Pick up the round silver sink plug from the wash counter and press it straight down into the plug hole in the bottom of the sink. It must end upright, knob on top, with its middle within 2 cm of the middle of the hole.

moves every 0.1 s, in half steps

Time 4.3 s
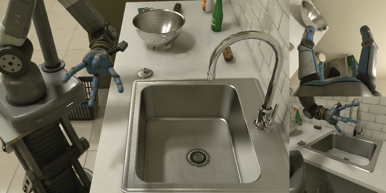C540 R457625415496508400403476502126t500427623i572500623m500572623r428500623e418567466

R498498500t500501500i499500500m500499500r501500500
R500502508505500488500t500512500i488500500m500488500r512500500
R505506522515498469500
R507510534520498455500t500510499i490500499m500490499r510500499
R508512538524500449500t500507499i490500499m500490499r510500499
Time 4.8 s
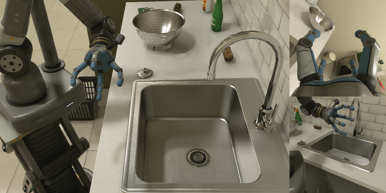C540 R459627421500519402400500500106t500440623i559500623m500559623r441500623e415566468

R508512540526502449500t500506500i489500500m500489500r511500500
R508512540528504449500t500505500i488500500m500488500r512500500
R508510540530506449500t500506500i488500500m500488500r512500500
R508510540530508449500t500507500i488500500m500488500r512500500
R508512540530510451500t500508500i489500500m500489500r511500500
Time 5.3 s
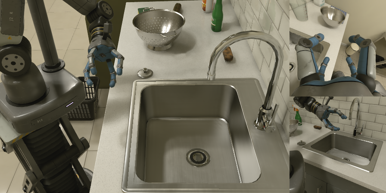C540 R461631431509541409409541509081t500449623i544500623m500544623r456500623e407563468

R508512540532512453500t500508500i495500500m500495500r505500500
R508510538534514455500t500509500i495500500m500495500r505500500
R506510538534518457500t500507500i499500500m500499500r501500500
R506510540534520457500t500508499i485500497m500485497r515500497
R508512542534522459500t500505500i499500500m500499500r501500500
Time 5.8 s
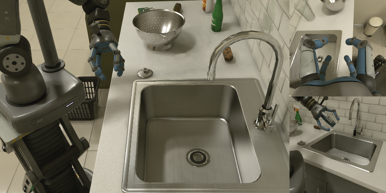C540 R464635444519563425440568542055t500463623i531500622m500531622r469500622e401561467

R508512542536524460500t500509498i488500497m500488497r512500497
R506512540536524460500t500501501i505500501m500505501r495500501
R506512540536526462500t500499501
R506512542539528466500t500497501
R508512542539530468500
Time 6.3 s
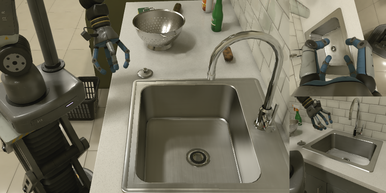C540 R466639455527577442474563573056t500465623i534500623m500534623r466500623e397561466

R508512542539532470500
R508512542539534472500
R508512542539536474500
R508514544539538476500
R506514544539538478500
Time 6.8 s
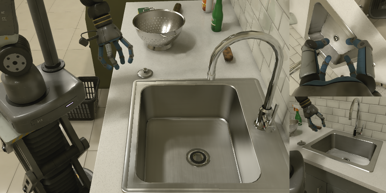C540 R469643467531587463515534593058t500464623i535500623m500535623r465500623e396561466

R506514544539538480500
R508514542539540482500
R508516542537542484500
R508516544537542486500
R508514544538542488500
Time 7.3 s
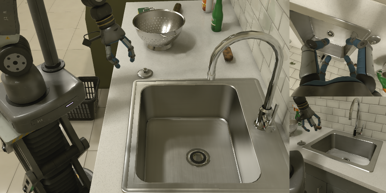C540 R472648481535592484556493582058t500464623i535500623m500535623r465500623e398561467

R508514542540544490500
R508516542538544492500
R508518544538544494500
R508518546538544494500
R508518544538546496500
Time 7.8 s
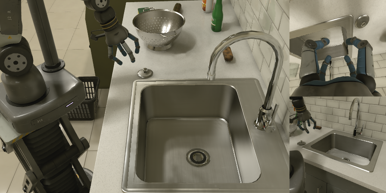C540 R475653493537593502583466545058t500464623i535500623m500535623r465500623e402562469

R508520546536546500500
R510522550536546500500
R515532561536544502500
R519542577536544506500
R521548579532542509500
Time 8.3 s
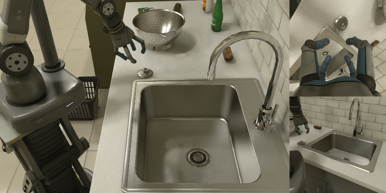C540 R479662511537591516593464494058t500464623i535500623m500535623r465500623e411565475

R521550569528538509500
R518546553520526507500
R516542537512514503500
R511534524504506502500
R506522512500500502500
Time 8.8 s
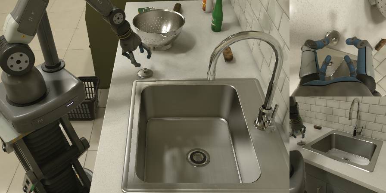C540 R484674522535591521592471473058t500464623i535500623m500535623r465500623e422573484

R504512504
hold
hold
hold
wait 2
R496494498
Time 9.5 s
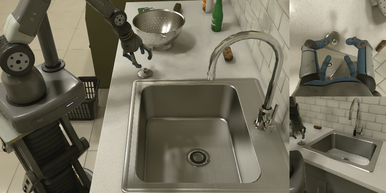C540 R484675523535591521592471474058t500464623i535500623m500535623r465500623e424575485

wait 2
R498498500
hold
R498502500t500505500i495500500m500495500r505500500
R500516498
R502530496502502500500t500505500i495500500m500495500r505500500
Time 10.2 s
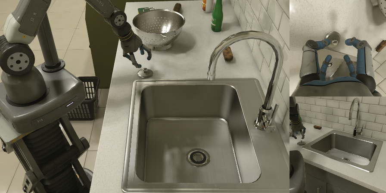C540 R484676523535591521592471474051t500468623i532500623m500532623r468500623e425575485

R504540498t500505500i495500500m500495500r505500500
R506542500t500505500i495500500m500495500r505500500
R508534504500500500500t500505500i495500500m500495500r505500500
R508526504t500505500i495500500m500495500r505500500
R506518504t500505500i495500500m500495500r505500500
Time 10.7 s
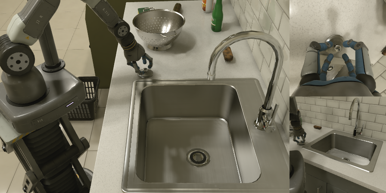C540 R486686523535591521592471473037t500475623i525500623m500525623r475500623e430581489

R504512502t500505500i495500500m500495500r505500500
R502506502t500505500i495500500m500495500r505500500
Rt500505500i495500500m500495500r505500500
R498500498t500505500i495500500m500495500r505500500
R498500498t500505500i495500500m500495500r505500500
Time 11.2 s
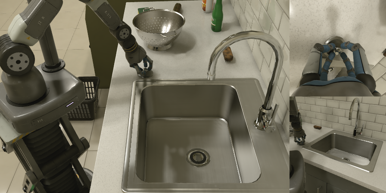C540 R487689524535591521592471473022t500483623i518500623m500518623r482500623e432583489

Rt500505500i495500500m500495500r505500500
Rt500501500i495500500m500499500r506500500
Rt500502499i496500498m500495498r504500498
Rt500506496i492500495m500490495r509500495
Rt500509495i488500493m500486493r512500493
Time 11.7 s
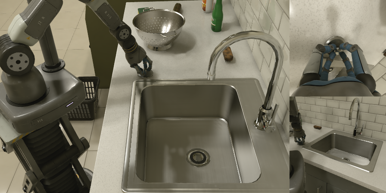C540 R487689524535591521592471473018t500486623i515500623m500517624r484500624e432583489

hold
hold
R498480496500502500500t500507497
R502460490
R511444476498506500500
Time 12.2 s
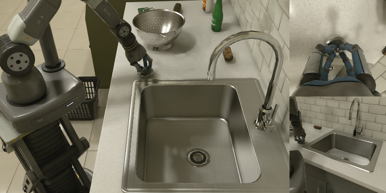C540 R488685523535591521592471473016t500486623i515500623m500516623r485500623e430581488

R522436459498512500500
R535440434500518500500
R544450414500524500500
R550464402500528500500
R552476396500528500500
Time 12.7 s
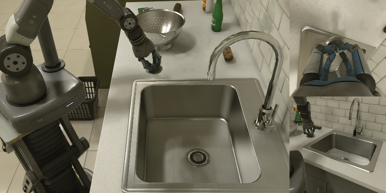C540 R497672507537591515587472459016t500487623i515500623m500516623r485500623e428575478

R550490394500528500500
R550500394500528498500
R550512396498526498500
R550524398498526498500
R548538402500524498500
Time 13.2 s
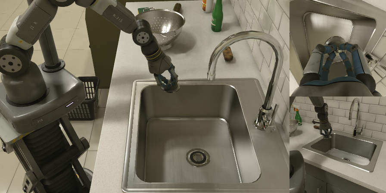C540 R513673476540591505572471437016t500487623i515500623m500516623r485500623e436580468

R546548406500522498500
R544560414498520498500
R543572422498516498500
R539584434500514498500
R536592444500512496500
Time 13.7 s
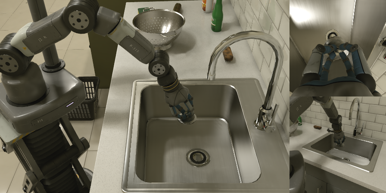C540 R526691454541591498560471425016t500487623i515500623m500516623r485500623e449598458

R532596459498508496500
R527594469498504498500
R519586479500504498500
R515576487
R510560494
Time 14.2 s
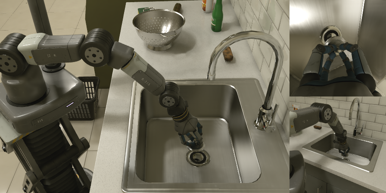C540 R534716445542591495555470422016t500487623i515500623m500516623r485500623e456623454

R506548498
R504534500
R502522500
R498508500
hold
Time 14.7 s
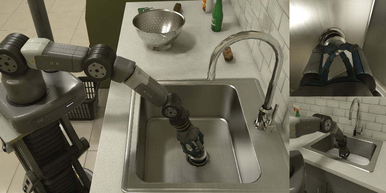C540 R536725445542591495555470422016t500487623i515500623m500516623r485500623e456634454

hold
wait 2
R498496502
Ri490501496r511501495
hold
Ri489501495r511501494
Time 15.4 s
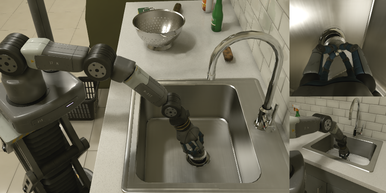C540 R536725445542591495555470422016t500486623i515500623m500516623r485500623e456634454

hold
Rt500506497i491501495m500489494r510501495
R498500500t500505498i493501497m500491496r508501497
R500504502t500504498i494501497m500492496r506501497
R500506502t500503499i495501498m500493498r505501498
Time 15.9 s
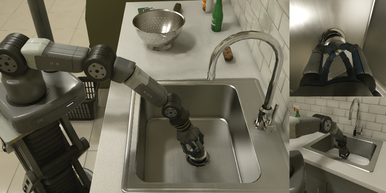C540 R536726445542591495555470422017t500486623i515500623m500516623r485500623e456635454

R500506502t500503499i496501498m500494498r505501498
R500506500i496501499r505501498
R498508500t500502499i496501499m500494498r504501498
R500506500i496501499m500495498r504501498
R500506502i496501498r504501498
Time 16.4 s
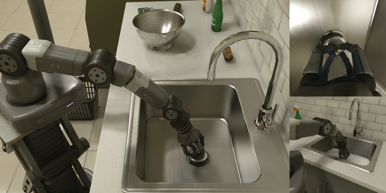C540 R536728445542591495555470422018t500486623i516500624m500517623r484500623e456639454

R498506502i496501498r504501498
R498506500i497501498r504501499
R496506500i497501499r504501499
R496506500
R496506500i497501499r504501498
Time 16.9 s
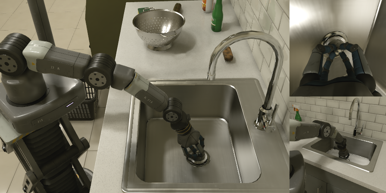C540 R537731446542590495555470422018t500486623i516500623m500517623r484500623e455643455

R496508500i496501498r503501498
R494508500i496501498r503501498
R494512500i497501498r502501499
R492514500
R492516500i496501499r502501500
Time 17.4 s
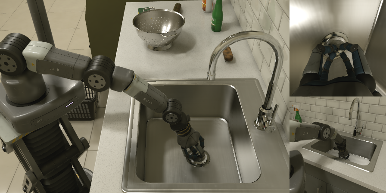C540 R537732446543590495555470422018t500487622i516500623m500518624r485500622e455644455

R490520498t500500501i496501499r502501500
R490524498
R490526500
R502500498500500500500
R498498498500500502500
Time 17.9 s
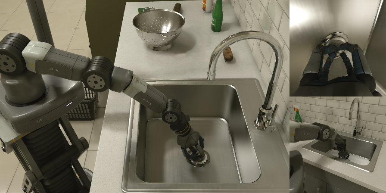C540 R537732446543590495555470422018t500488622i515500623m500519624r486500622e455645455

R498500498t500501500i497500499m500494498
hold
hold
hold
hold
R496498498
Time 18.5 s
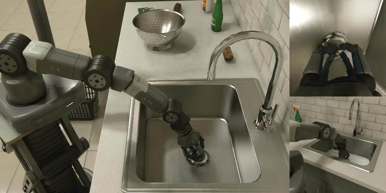C540 R537732446543590495555470422017t500488623i515500623m500518624r485500623e455644455

R496496498
R496494498
hold
R498494500t500501499m500495498r503500498
hold
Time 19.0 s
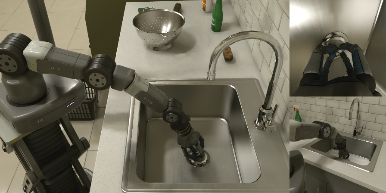C540 R537732446542590495555470422018t500487623i516500623m500518624r485500623e455643455

hold
Ri497499498r503499499
Ri498500498m500496498r502500499
R498496500t500501500i499500500m500499500r501500500
R496498498t500499500i501500501m500501500r499500500
R496492500t500496500i503500500m500503500r497500500
R496484500t500494500i505500500m500505500r495500500
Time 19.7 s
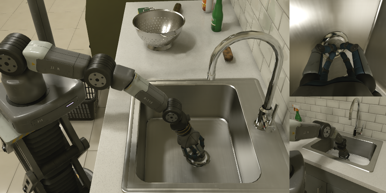C540 R537731446543590495555470422021t500485623i517500624m500520624r484500623e455643455

R494470500t500484500i515500499m500514499r484500500
R490456500i513500500m500510499r487500500
R480440503500500502500i509500500
R470424505t500497500
R460412506
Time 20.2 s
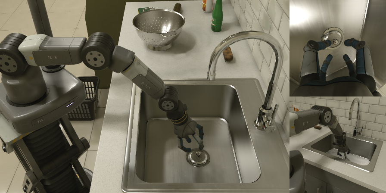C540 R532716446542590495555470422047t500470623i530500623m500531623r470500623e456624454

R452408506
R450414506500500502500
R452424506
R458436506
R466448505500500502500
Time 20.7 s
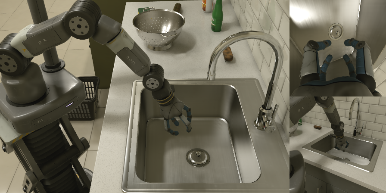C540 R520696448542591495555470422048t500470623i531500623m500531623r469500623e449598455

R472460503
R478470503
R488482501
hold
R498498500
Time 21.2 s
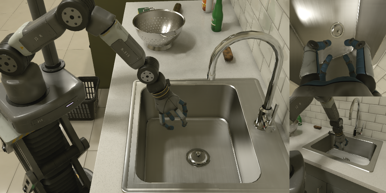C540 R517691448541591495556470422048t500470623i531500623m500531623r469500623e445591456

hold
hold
hold
hold
hold
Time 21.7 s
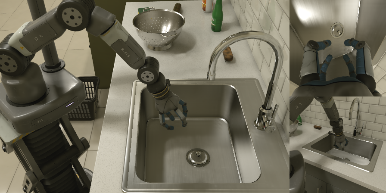C540 R517691448541591495556471422048t500470623i531500623m500531623r469500623e445592456

hold
hold
hold
hold
hold
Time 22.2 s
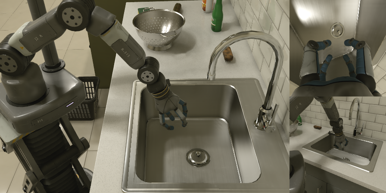C540 R517691448541591495556471422048t500470623i531500623m500531623r469500623e445592456

done
